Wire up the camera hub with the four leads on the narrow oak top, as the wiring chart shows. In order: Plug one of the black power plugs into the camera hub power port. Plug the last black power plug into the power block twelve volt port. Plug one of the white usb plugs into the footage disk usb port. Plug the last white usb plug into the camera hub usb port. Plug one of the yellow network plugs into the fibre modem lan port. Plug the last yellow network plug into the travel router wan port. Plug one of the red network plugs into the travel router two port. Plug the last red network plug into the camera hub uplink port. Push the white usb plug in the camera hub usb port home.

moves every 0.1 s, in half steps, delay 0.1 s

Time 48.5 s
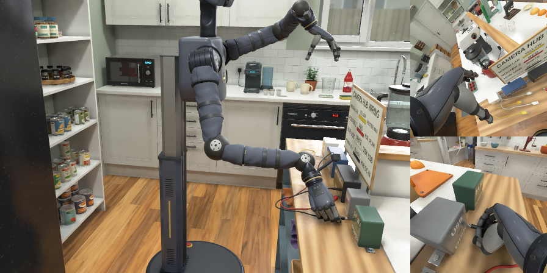C517 R615652509552585490481500402000t518536606i519556608m506544569r490540560l479540554e515606556 L627532634500600500402500517096t515512623i521394624m504394625r487393622l472396602e598506716

Rm500500497l500500498
Rm500500497r500501498l500501498
hold
R498496500m500501498r500501498
R494478498
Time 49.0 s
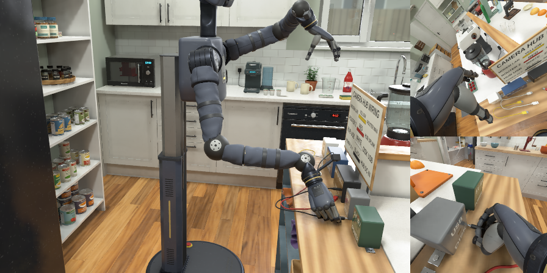C517 R615652509552585490481500402000t518536606i519556608m506544564r490541557l479541552e515606556 L627532634500600500402500517096t515512623i521394624m504394625r487393622l472396602e598506716

R486454493r499501499l500501499
R470434478e468484466
R457428461
R452442435t502514492i503486491r500501500
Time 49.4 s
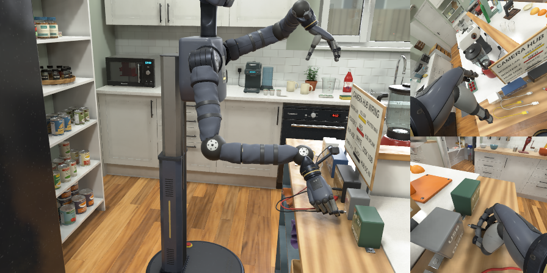C517 R609640505552584490481499402000t518536606i519556608m506545563r490542556l478542551e509603550 L627532634500600500402500517096t515512623i521394624m504394625r487393622l472396602e598506716

R452468417m500500499r500501499
R466500408500498500500t501511494i502488493
R480526411e496476470
R498536434t502513493i502487492
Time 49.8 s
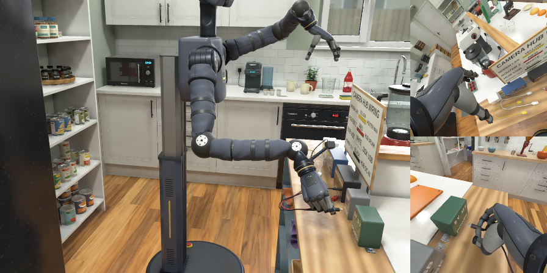C517 R602637489553585490482500402000t518536606i521556608m506545562r490543555l478542551e504598542 L627532634500600500402500517096t515512623i521394624m504394625r487393622l472396602e598506716

R511534459t502516491i499485489r500501500
R511520483t503518489i500483487
R504506496t504520486i503481485
Rt504520487i504481486
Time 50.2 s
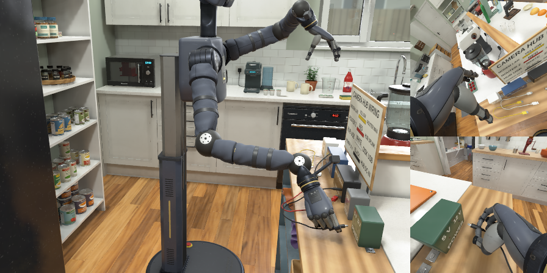C517 R603643480553585490482500402000t518536606i519556608m506545562r490543556l478542551e508597542 L627532634500600500402500517096t515512623i521394624m504394625r487393622l472396602e598506716

Rt503515491i503485490m500501499r500500499l500501499
Rt502511494i502489493
R502500500500500502500
R506500500503498508500m500500501l500500501
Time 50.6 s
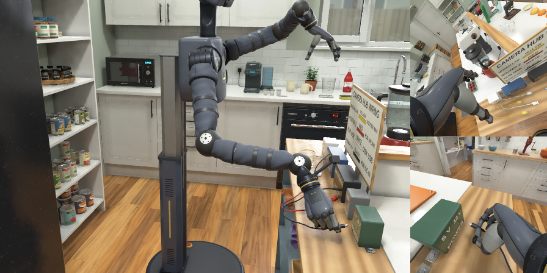C517 R603643480552585490482500402000t519536606i521556608m506546561r490543555l478543550e508597542 L627532634500600500402500517096t515512623i521394624m504394625r487393622l472396602e598506716

R508500499503498514500
R508498499503498518500i498488492r500500501
R510500497503498518500
R518500497503498516500
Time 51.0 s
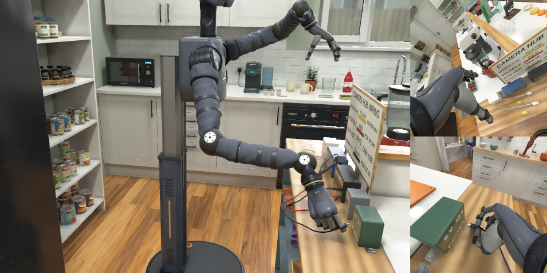C517 R604643481544590493484500401000t518536606i521555608m506546562r490543555l477543551e514595540 L627532634500600500402500517096t515512623i521394624m504394625r487393622l472396602e598506716

R520500497503500512500
R514500497503500508500t502511494i502489493l501499500
R504500500
hold
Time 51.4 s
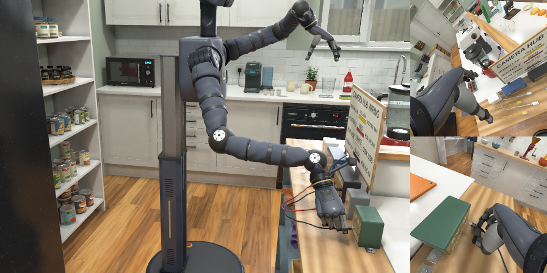C517 R607644480537593495484501401000t519536606i519555608m506546562r490543556l478542551e519594540 L627532634500600500402500517096t515512623i521394624m504394625r487393622l472396602e598506716

hold
hold
hold
R502498500500498504500
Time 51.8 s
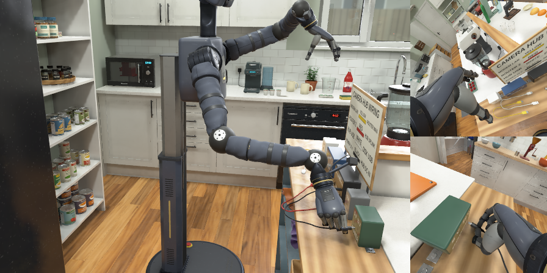C517 R607643480537593495484501401000t519536606i519555608m506546562r490543556l478542551e519594540 L627532634500600500402500517096t515512623i521394624m504394625r487393622l472396602e598506716

R502498500501498508500
R502498500501498508500
R504498502501498508500
R504500500
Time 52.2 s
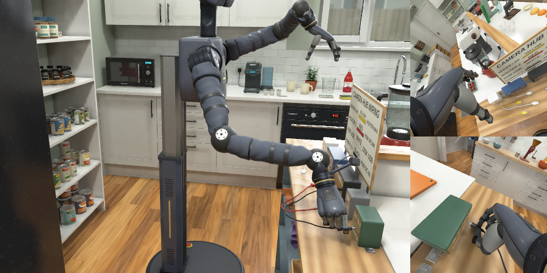C517 R607643480532595495486500401000t519536606i519555608m506546562r490543556l478542551e522592540 L627532634500600500402500517096t515512623i521394624m504394625r487393622l472396602e598506716

R506500500
R508500499
R508500499
R508500499500500494500
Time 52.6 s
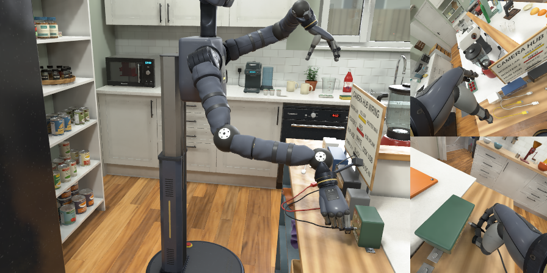C517 R609643480531595496486500401000t519536606i519555608m506546562r490543556l478542551e524592540 L627532634500600500402500517096t515512623i521394624m504394625r487393622l472396602e598506716

R508498497499500490500
Rt502514492i503487491
R506496502498500496500t503516490i504485489
R506498502t503519488i504482487
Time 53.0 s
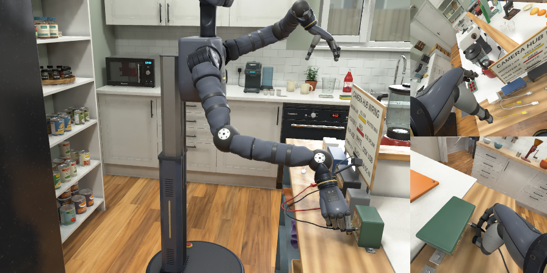C517 R609644479534594496485501401000t518536606i519555608m506546562r490543556l478542551e523593541 L626532634500600500402500517096t515512623i521394624m504394625r487393622l472396602e598506716

Rt503521486i505480485
Rt503523484i505478482
Rt504524483i506478481
R506494502
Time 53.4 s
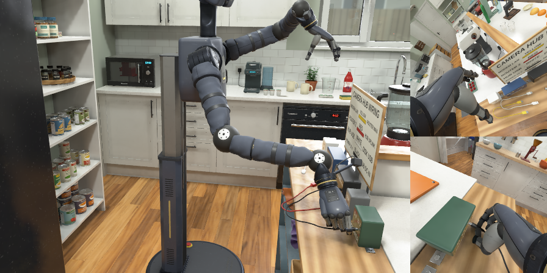C517 R609644479535594495485500401000t518537606i519556608m506546562r490543556l478542551e523593541 L627532634500600500402500517096t515512623i521394624m504394625r487393622l472396602e598506716

R508494501
R510492499
R514490499
R516490501
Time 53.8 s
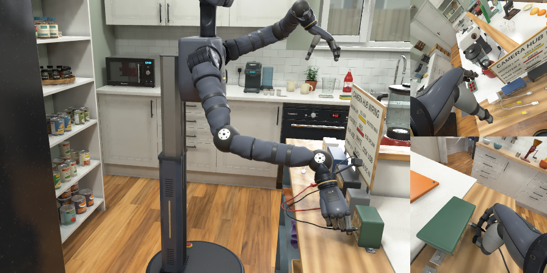C517 R609644479534594495485500401000t518537606i519556608m506546562r490543556l478542551e524593541 L626532634500600500402500517096t515512623i521394624m504394625r487393622l472396602e598506716

R518492501500498498500
R520492501
R520492501
R522490503
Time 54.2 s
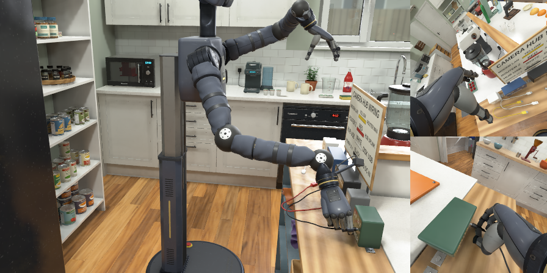C517 R610643479534594495485500401000t517537606i519556608m506546562r490543556l478542551e525592541 L626531634500600500402500517096t515512623i521394624m504394625r487393622l472396602e598506716

R524488502
hold
R518490505 L506502504
L504502502
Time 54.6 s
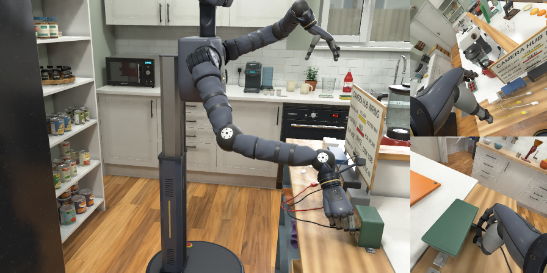C517 R611643479534594495485500401000t517537606i519556608m506546562r490543556l478542551e526592541 L626531634500600500402500517096t515512623i521394624m504394625r487393622l472396602e598506716

hold
hold
L504502504
R514490505
R504490506
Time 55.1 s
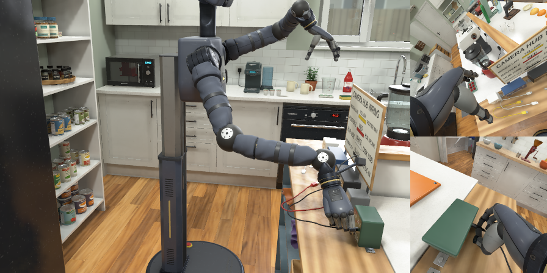C517 R611643479534594495485500401000t517537606i518556608m506546562r490543556l478542551e526592541 L626532633500600500402500517096t515512623i521394624m504394625r487393622l472396602e598506716

R497490508
R497490508
R498490506
hold
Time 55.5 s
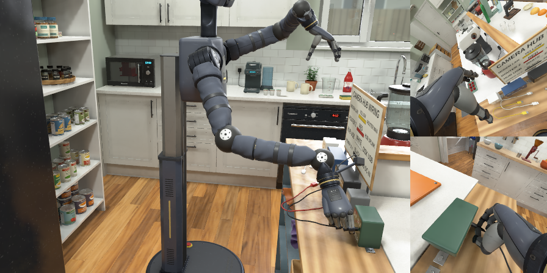C517 R611643479535594496486500401000t519537606i518556609m506546562r490543556l478542551e524592541 L627532633500600500401500517096t515512623i521394624m504394625r487393622l472396602e598506716

R498490504
Rt502517489i504482487 L498498504
R500496502t500505497i501494497
R500500500t500499500i500501500
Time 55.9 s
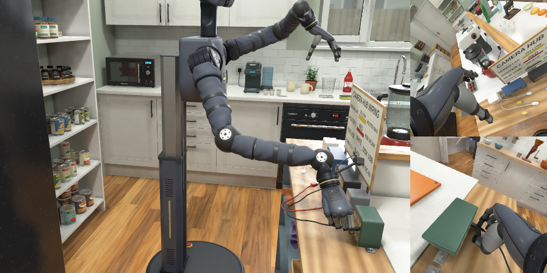C517 R611643479535594496486501401000t519537606i518556609m506546562r490543556l478542551e524592541 L627532633500600500401500517096t515512623i521394624m504394625r487393622l472396602e598506716

R500500502t500498500i500502500
R500496502t500497500i500503500 L500500502
R496480502t500496500i500503499
R490462501t500498500e481490485
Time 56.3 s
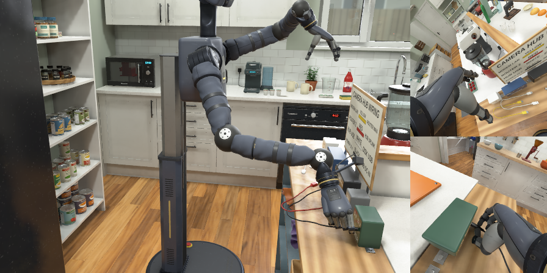C517 R611641480535593495486500401004t519534606i518560609m506546562r490543556l478542551e523592541 L627532634500600500402500517096t515512623i521394624m504394625r487393622l472396602e598506716

R486452501i499502499m500499503r500498502l500499502e479488481
R488456503t499500500i500501500m500499506r500499504l500499503
R492474503r500497504l501497504
Rm500500506r500499506l501499505
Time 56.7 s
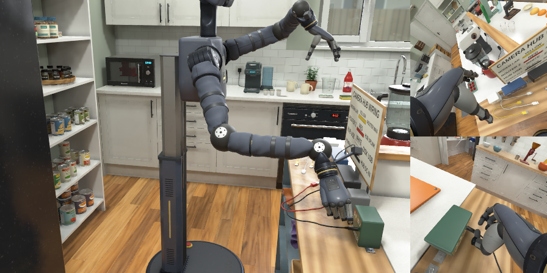C517 R608633480535593495486500401005t519533606i518561608m506545567r490542559l478541553e519591538 L627532634500600500402500517096t515512623i521394624m504394625r487393622l472396602e598506716

Rt499500500m500500505
Rm500500502r500500504l500500503
R500498506500498500500i500499499m500500502
R498492526500492502500r500500502l500500502
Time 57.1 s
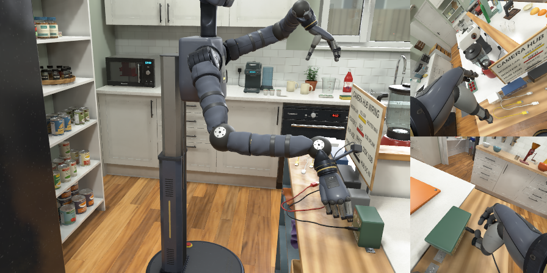C517 R608633480535593495486500401005t518533606i518562608m506544571r490540564l479539558e519591538 L627532634500600500402500517096t515512623i521394624m504394625r487393622l472396602e598506716

R495486550500484504500m500500502
R493478577500474506500
R492476595501466508500m500499501
R491474603501464508500m500499501e457498491
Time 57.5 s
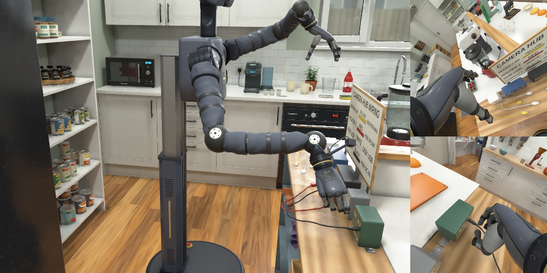C517 R607629495532595501504500400004t518533606i518561608m506544573r490540566l478539559e511592537 L627532634500600500402500517096t515512623i521394624m504394625r487393622l472396602e598506716

R493476605501462510500e463492488
R493476601499462510500
R493478601499462508500
R492478599499460508500
